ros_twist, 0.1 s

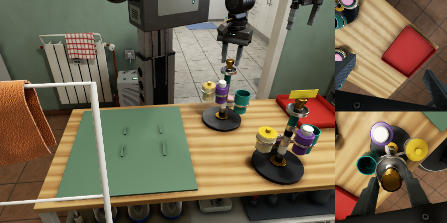R 497 4 279, 0 0 -100, -89 -46 0, 41. L 563 264 393, 0 0 -100, 0 100 0, 110. Base. Camera 1112 -619 647, -71 40 -58, 50 87 0

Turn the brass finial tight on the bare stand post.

right_twist: {linear: {x: 0.000, y: 0.000, z: 0.000}, angular: {x: -0.01, y: -0.01, z: 1.96}}
right_gripper: {position: 0.041}
left_twist: {linear: {x: 0.000, y: 0.000, z: 0.000}, angular: {x: 0.00, y: 0.00, z: 0.00}}
left_gripper: {position: 0.110}
cmd_vel: {linear: {x: 0.000, y: 0.000}, angular: {z: 0.00}}
